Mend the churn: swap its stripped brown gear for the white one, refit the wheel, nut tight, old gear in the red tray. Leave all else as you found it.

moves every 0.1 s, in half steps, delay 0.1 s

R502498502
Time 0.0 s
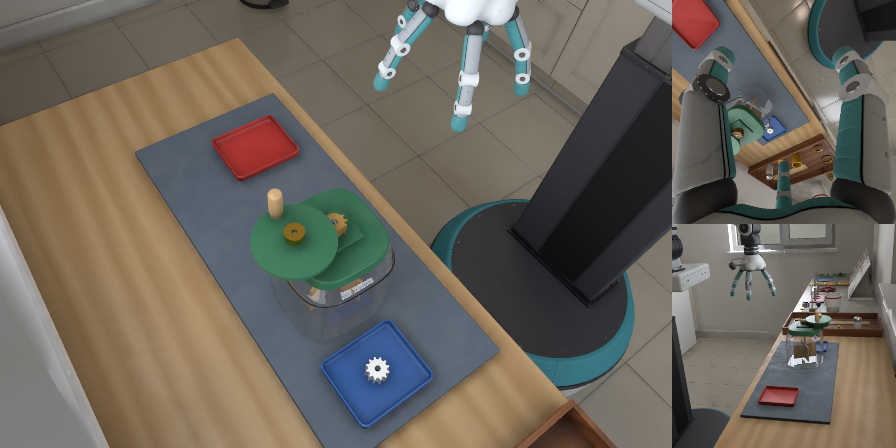C556 R541610380500600500560500420158t500410647i585472647m553573647r447573647l415472647e617484407

B503496500
B512487500
R497500505 B522475501
B530466501
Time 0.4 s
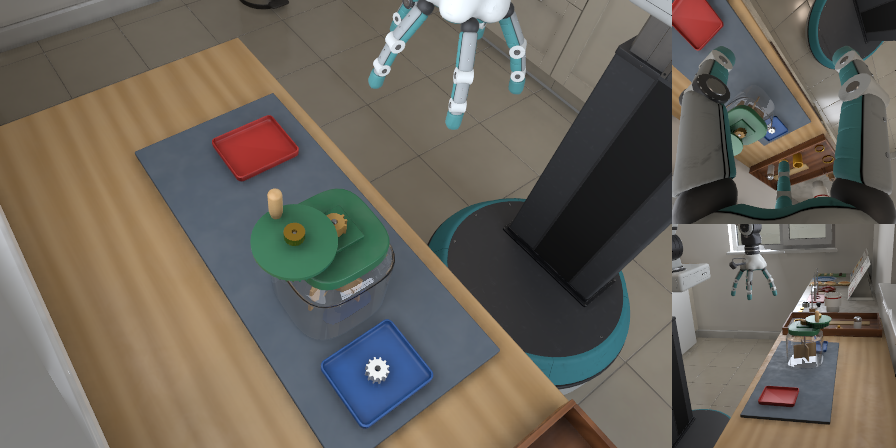C556 R538609381500600500560500420158t500410647i585472647m553573647r447573647l415472647e614484408

B532463501
B529467501
B522476501
B511488500
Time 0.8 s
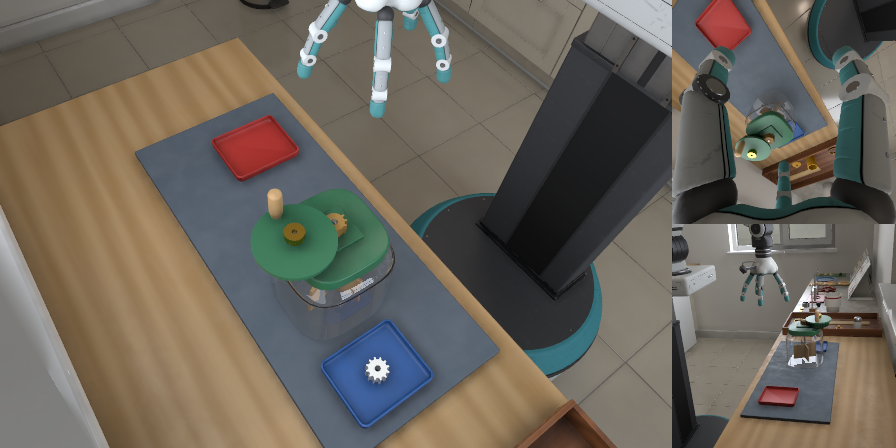C556 R516610385501600500560500420158t500410647i585472647m553573647r447573647l415472647e594484412

hold
hold
hold
hold
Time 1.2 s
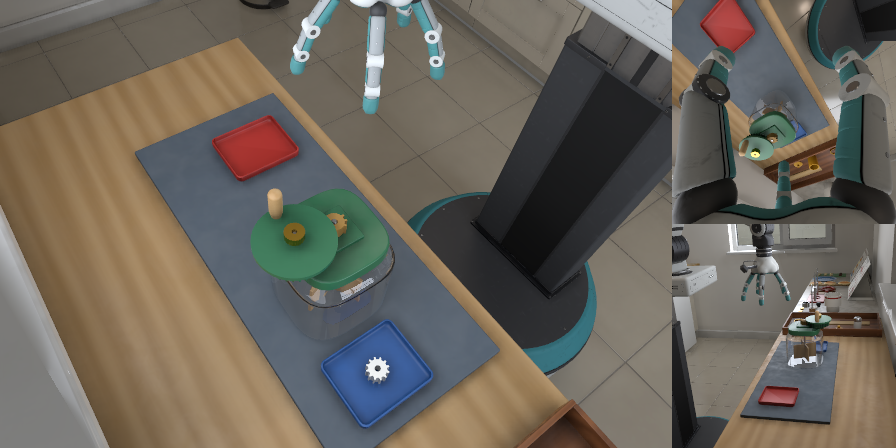C556 R516609386500600500560500420158t500410647i585472647m553573647r447573647l415472647e591484413

hold
hold
hold
hold
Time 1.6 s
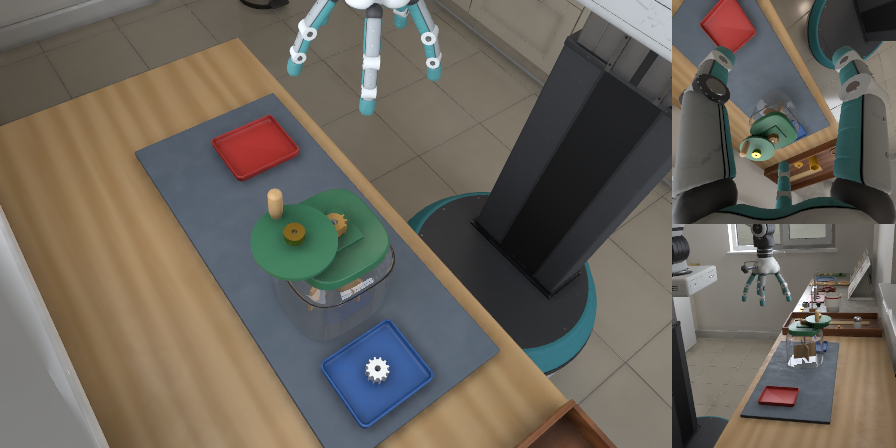C556 R515610385500600500560500420158t500410647i585472647m553573647r447573647l415472647e590484412

hold
R499492496500510500500t500501500i499500500l501500500
R497486490500520500500t500504500i496501500m498497500r502497500l504501500
R493486483500534500500t500507500i493502500m496494500r504494500l507502500
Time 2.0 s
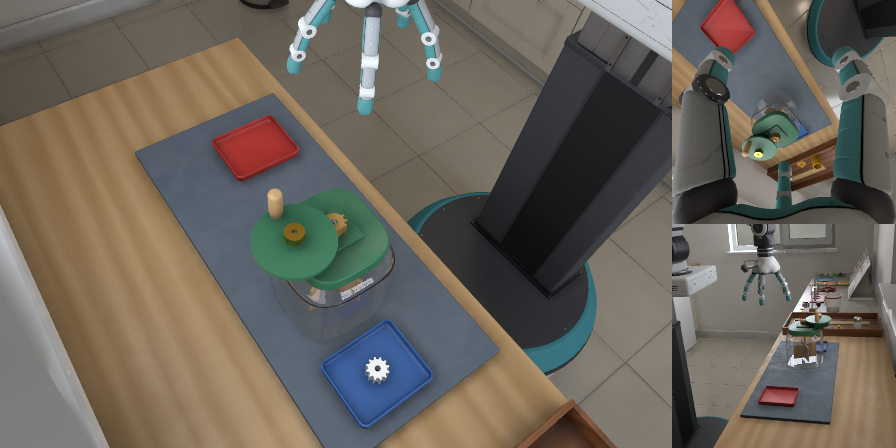C556 R515609385500600500555500417158t500411647i585472647m553573647r447573647l415472647e591484412

R490492475500548500500t500510500i491503500m494492500r506492500l509503500
R487498470500560500500t500510500i490503500m494491500r506491500l510503500
R487502466500566500500t500509500i490504500m494491500r506491500l510504500
R487502464498568500500t500506500i490504500m494491500r506491500l510504500
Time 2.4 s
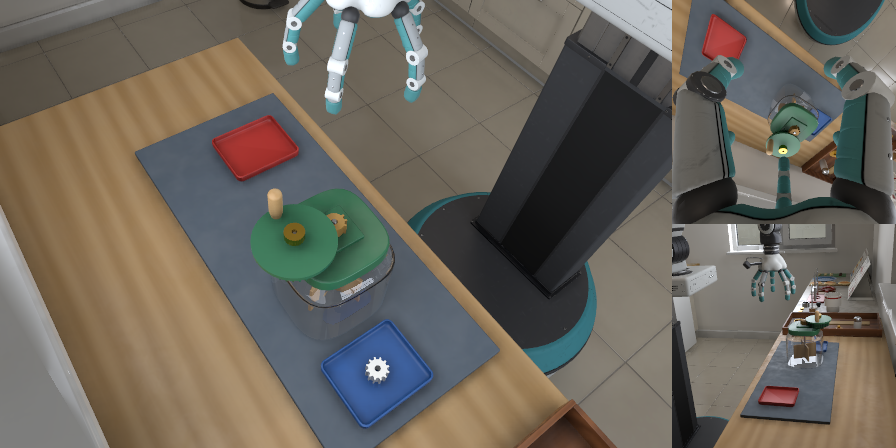C556 R512608379500600501520500402139t500423647i574476647m546563647r454563647l426476647e589485410

R487504464498570500500t500505500i490504500m493491500r507491500l510504500
R487502466500570502500t500505500i490503500m493491500r507491500l510503500
R487504466500570500500t500506500i490503500m493491500r507491500l510503500
R487504464498570500500t500508500i489503500m493491500r507491500l511503500
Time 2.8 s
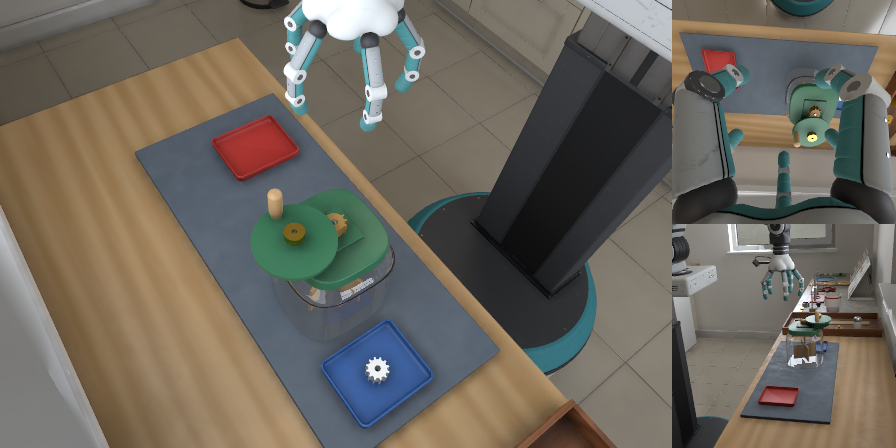C556 R509609370500600501467501406117t500430647i562480647m538552647r462552647l438480647e585488406

R485504464498570500500t500508500i489503500m493491500r507491500l511503500
R485502464500570500500t500509500i489503500m493491500r507491500l511503500
R487502466500570500500t500509500i489504500m493491500r507491500l511504500
R487504466500570502500t500509500i489504500m493490500r507490500l511504500
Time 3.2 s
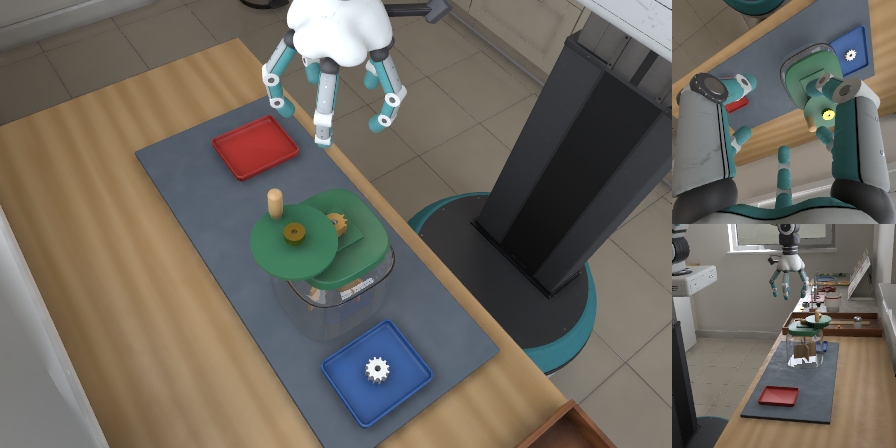C556 R505610362501600500423501436093t500440647i549484647m530542647r470542647l451484647e581491402

R487504464498570502500t500509500i489504500m493490500r507490500l511504500
R485504464498570500500t500510500i488504500m493490500r507490500l512504500
R485502464500570500500t500510500i488504500m493490500r507490500l512504500
R487502466500570500500t500511500i488504500m493490500r507490500l512504500
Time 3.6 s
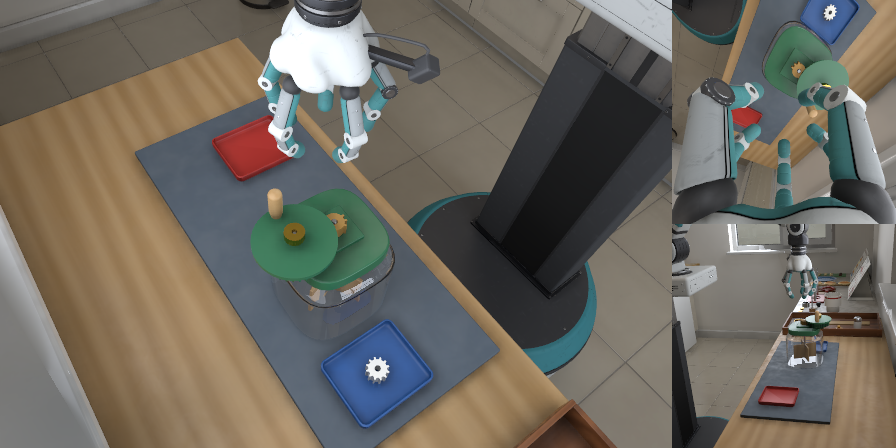C556 R501611353500600500401500484067t500451647i536488647m522531647r478531647l464488647e577495398

R487504466498570500500t500511499i494502499m496495499r504495499l506502499
R487504464498570502500t500511499i494502499m497495499r503495499l506502499
R487504464500570500500t500511500
R485502466500568500500t500506500i499500500m499499500r501499500l501500500
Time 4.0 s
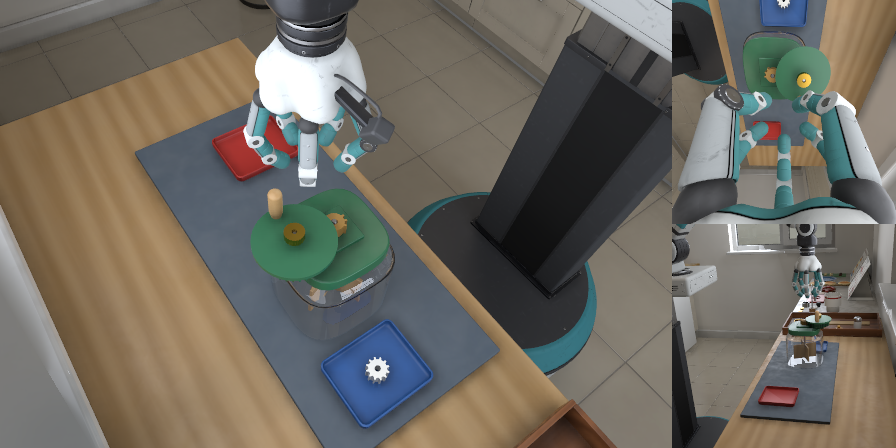C556 R498612345500600500407500537045t500465646i527491646m517523646r483523646l473491646e574499393

R485502468498566500500t500507497i488504495m492490495r508490495l512504495
R490502471498558500500t500501500i499500500m499500500r501500500l501500500
R493502477500546500500t500503501
R494502485500534502500t500507497i492503496m495493496r505493496l508503496
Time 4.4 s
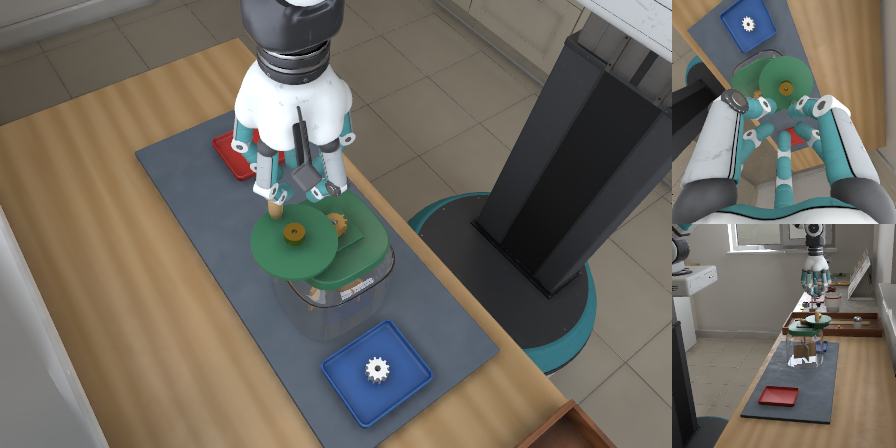C556 R495613337501600500434500575033t500471646i521493645m513518645r487518645l479493645e571504389

R494500489500526502500t500499500i503499501m502502501r498502501l497499501
R497498496500514500500t500499500i502500501m501501501r499501501l498500501
R500498500498504500500t500498502i506498503m504505503r496505503l493498503
hold
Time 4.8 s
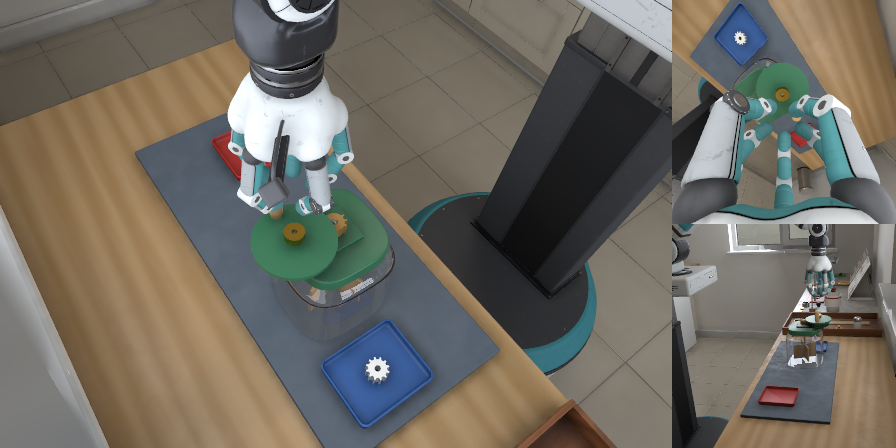C556 R494613335500600501446500584034t500472646i523493646m514519646r486519646l477493646e570506387

Rt500501501i502499501
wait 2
R501498504
R501496506
hold
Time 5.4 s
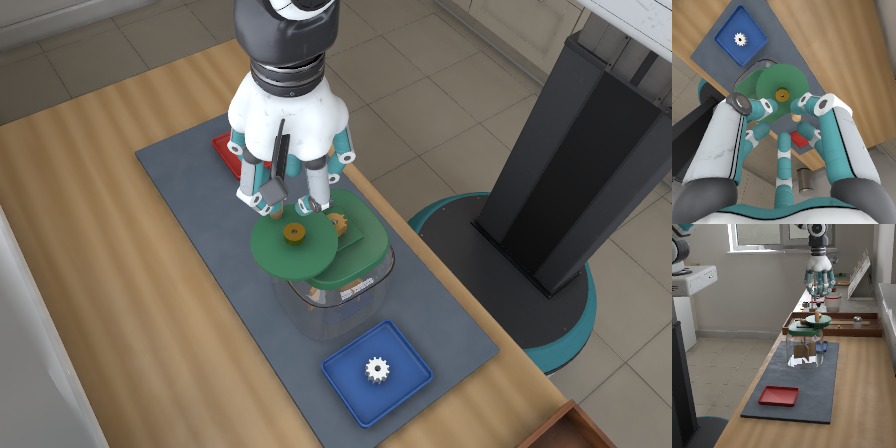C556 R494613335500600500446500584036t500473647i525492647m515521646r485521646l475492646e570506387

hold
hold
R503514504500498500500
R505530503500494500500
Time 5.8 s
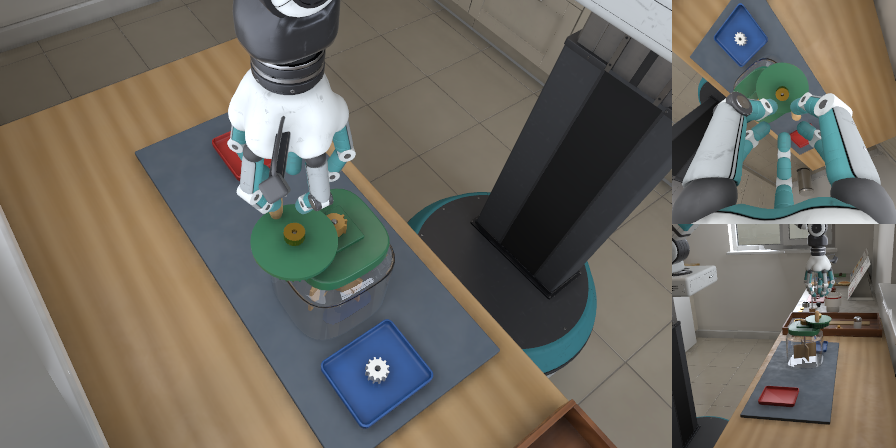C556 R494613335500600500446500584036t500473647i525492647m515521646r485521646l475492646e570505387

R507550503
R505562503500498500500
R503564504500498500500
R500556502
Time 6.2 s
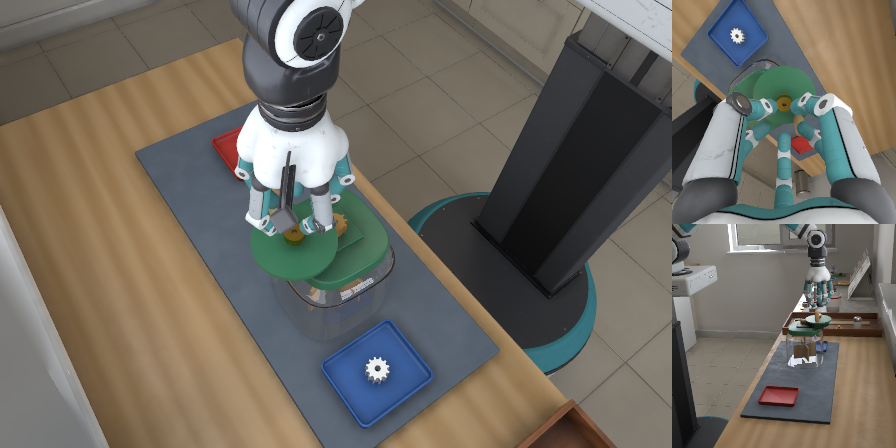C556 R495625336500600500444500583036t500473647i525492647m515521646r485521646l475492646e567509385

R500544502
R502532502
R500524502
R503520504
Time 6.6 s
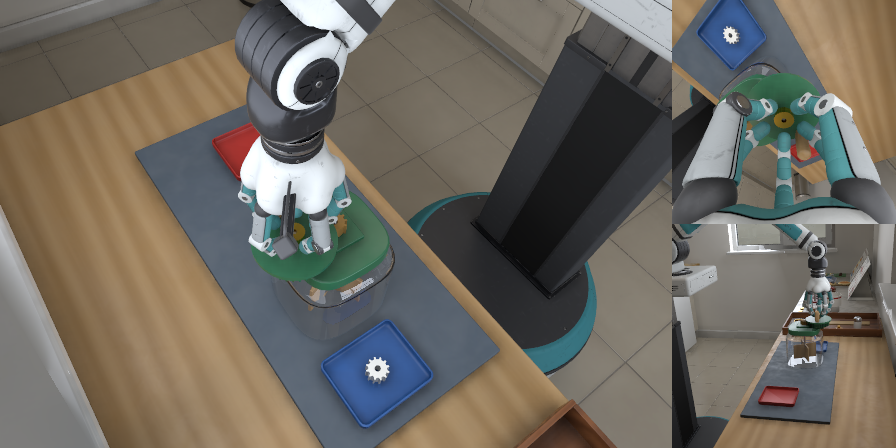C556 R495635335500600500443500582036t500473647i525492647m515521646r485521646l475492646e564514383

R501510504
R500502502
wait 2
Rt500502500i498501500m499499500r501499500l501500500
R500496502500498500500t500506500i495502500m498496500r502496500l504501500
